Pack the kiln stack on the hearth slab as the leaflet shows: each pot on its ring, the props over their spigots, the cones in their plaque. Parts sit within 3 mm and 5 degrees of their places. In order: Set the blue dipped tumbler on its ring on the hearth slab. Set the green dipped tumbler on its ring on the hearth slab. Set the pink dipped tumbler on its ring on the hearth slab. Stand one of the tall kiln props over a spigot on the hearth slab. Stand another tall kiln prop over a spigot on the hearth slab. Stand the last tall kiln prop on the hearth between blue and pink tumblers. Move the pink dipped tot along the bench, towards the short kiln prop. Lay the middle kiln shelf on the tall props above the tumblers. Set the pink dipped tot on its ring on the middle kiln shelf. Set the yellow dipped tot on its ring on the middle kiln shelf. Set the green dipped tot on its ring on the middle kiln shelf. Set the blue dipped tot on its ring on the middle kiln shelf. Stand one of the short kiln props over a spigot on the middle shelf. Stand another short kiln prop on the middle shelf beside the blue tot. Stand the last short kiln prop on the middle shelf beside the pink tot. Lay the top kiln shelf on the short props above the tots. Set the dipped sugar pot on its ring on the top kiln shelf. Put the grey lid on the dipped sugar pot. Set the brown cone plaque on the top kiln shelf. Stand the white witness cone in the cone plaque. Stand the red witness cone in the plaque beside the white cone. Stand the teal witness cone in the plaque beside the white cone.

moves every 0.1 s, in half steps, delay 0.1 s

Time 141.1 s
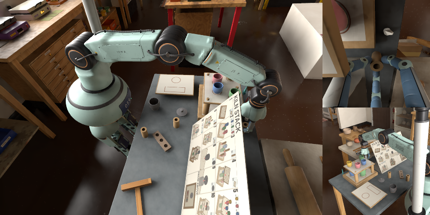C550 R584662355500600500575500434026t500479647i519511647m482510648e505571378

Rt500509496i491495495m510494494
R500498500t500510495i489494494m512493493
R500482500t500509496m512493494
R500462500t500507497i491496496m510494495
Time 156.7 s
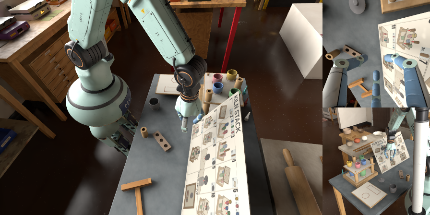C550 R516636344500600500563500423045t500470647i527515647m473516647e466511377

hold
hold
hold
B499501500
B497505500
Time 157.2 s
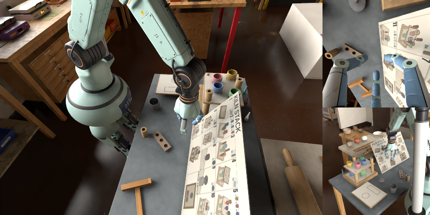C550 R516637344500600500563500423045t500470647i527515647m473516647e466511377

B493511500
B488517500
B484523500
B481527500
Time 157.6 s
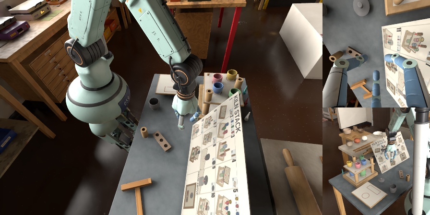C550 R512637351500600500563500423045t500470647i527515647m473516647e463511384

B479530500
B477533500
B476535500
B476535500
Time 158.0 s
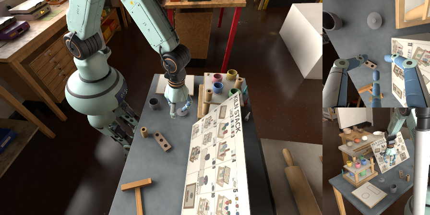C550 R505637367500600500563500423045t500470647i527515647m473516647e456511400

B476534499
B478532499
B479530500
B482526500
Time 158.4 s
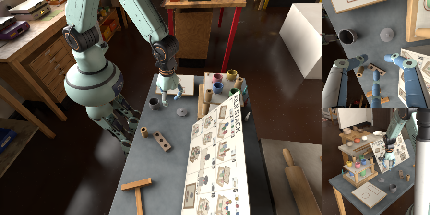C550 R498637383500600500563500423045t500470647i527515647m473516647e448511416

B486521500
B489516500
B493510500
B497504500
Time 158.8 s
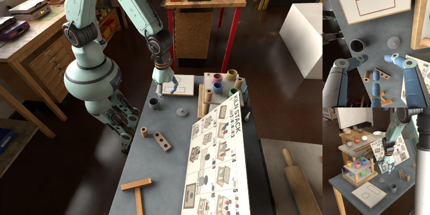C550 R494636392500600499563499423045t500470647i527515647m473516647e445511424

hold
hold
hold
hold
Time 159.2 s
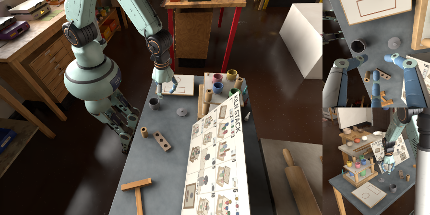C550 R494637391500600500563500423045t500470647i527515647m473516647e445511424

R488504486
R477510470
R465514453
R454518440
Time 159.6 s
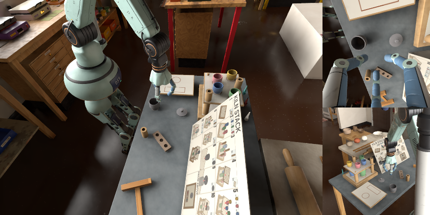C550 R490638385500600500563500423045t500470647i527515647m473516647e443511421

R444522431
R440526424
R438526423
R441524425
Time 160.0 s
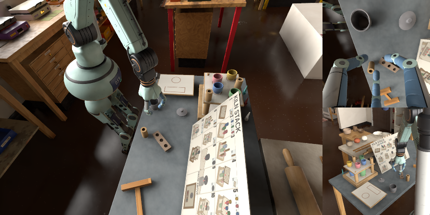C550 R477644369500600500563500423045t500470647i527515647m473516647e440515411

R447524431
R457522443
R471522461
R484522479
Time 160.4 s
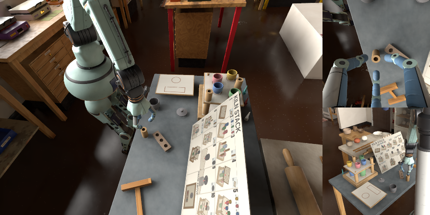C550 R468649357500600500563500423045t500470647i527515647m473516647e437519402

R491518492
R499510499
hold
hold
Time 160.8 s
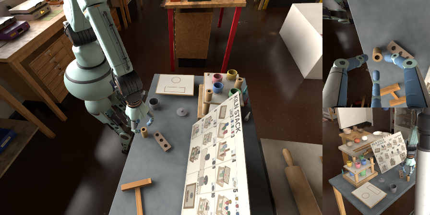C550 R467652356500600500563500423045t500470647i527515647m473516647e438520400

R500500500
hold
R500504500
R501518499
R504532498501502501500
R504538498
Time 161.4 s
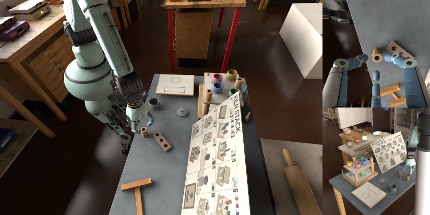C550 R467654355500600500563500423045t500470647i527515647m473516647e439523399

R501538499t500506500i496498500m505497500
R500530500
R500518500t500506500i496498500m505497500
R500508500t500506500i496498500m505497500
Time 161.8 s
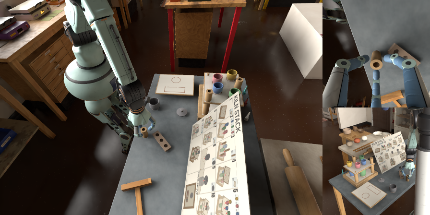C550 R467661355499600500563501422037t500475647i524514647m477514647e441527396

R500504500t500506500i496498500m505497500
Rt500506500i496497500m505497500
Rt500506499i496497500m505497499
Rt500501499i496497500m501499499
